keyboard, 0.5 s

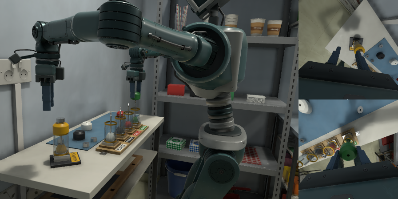R -59 192 1183, 1 100 0, 44 0 90, 51. L -296 158 709, -1 100 0, -24 0 97, 47. Base. Camera 369, 1 18 98, 100 -5 0

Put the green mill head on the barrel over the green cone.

R> f28 x10
